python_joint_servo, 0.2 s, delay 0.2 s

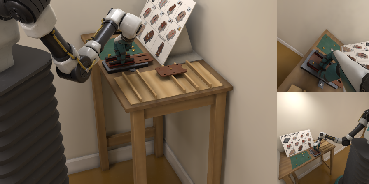R joints 26 -1 85 28 -84 -45, 550 -140 41, 2 3 -100, 66 75 3, 12, tips 15 33 124, 23 61 126, 6 60 125, -10 42 58, -22 42 52. Torso joints 438. Base. Camera -885 -1052 851, 75 44 -50, 48 -87 -4
arm.servo_j([0.457, -0.011, 1.480, 0.482, -1.461, -0.778])
arm.gripper.move(0.012)
arm.move_thumb(0.015, 0.033, 0.124)
arm.move_index(0.023, 0.061, 0.126)
arm.move_middle(0.006, 0.060, 0.125)
arm.move_ring(-0.010, 0.042, 0.058)
arm.move_little(-0.022, 0.042, 0.052)
torso.move(0.438)
base.move(0.000, 0.000, 0.000)

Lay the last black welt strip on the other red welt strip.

arm.servo_j([0.456, -0.010, 1.471, 0.483, -1.451, -0.784])
arm.gripper.move(0.000)
arm.move_thumb(0.016, 0.041, 0.122)
arm.move_index(0.023, 0.057, 0.125)
arm.move_middle(0.006, 0.057, 0.124)
arm.move_ring(-0.010, 0.041, 0.058)
arm.move_little(-0.021, 0.042, 0.052)
